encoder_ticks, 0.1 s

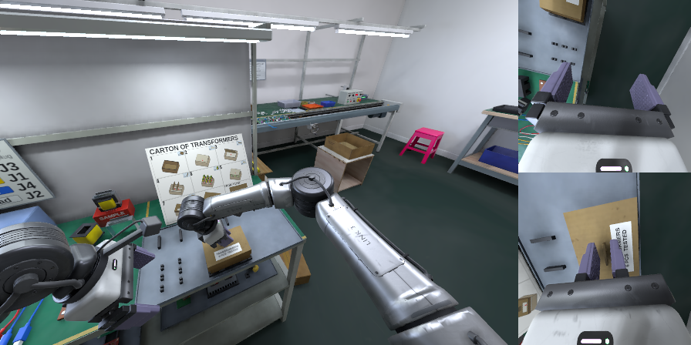R joints 96 30 -107 84 -91 102 162, 570 -232 95, -15 -41 -90, -95 32 1, 20. L joints 90 23 -71 100 -79 85 -26, 485 -9 253, -4 -41 -91, -97 24 -6, 94. Torso joints 381. Base. Camera 224 -61 609, 61 -57 -55, -69 -73 0
3136,2387,834,3005,1008,3203,3888,20,3067,2314,1240,3191,1145,3018,1750,94,381,0,0,2048

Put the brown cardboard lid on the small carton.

3185,2366,808,2994,1055,3206,3884,20,3066,2314,1239,3192,1144,3017,1750,94,383,0,0,2048
